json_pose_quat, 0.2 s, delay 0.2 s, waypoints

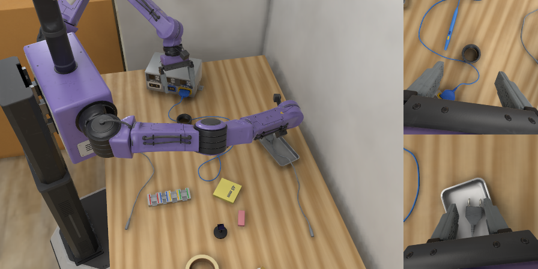R 659 -275 37, 8 45 -89, 99 -17 0, 47. L 417 -16 168, -7 -42 -91, -99 16 1, 94. Base. Camera -72 -1009 1180, 33 56 -76, 87 -50 1
{"right": {"position": [0.659, -0.275, 0.037], "rotation": [0.151, -0.744, -0.626, -0.178], "gripper": 0.047}, "left": {"position": [0.417, -0.016, 0.168], "rotation": [0.167, 0.633, -0.743, 0.139], "gripper": 0.094}, "base": [0.000, 0.000, 0.000]}

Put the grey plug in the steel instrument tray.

{"right": {"position": [0.646, -0.273, 0.124], "rotation": [0.149, -0.745, -0.625, -0.178], "gripper": 0.087}, "left": {"position": [0.417, -0.015, 0.168], "rotation": [0.165, 0.631, -0.745, 0.139]}}
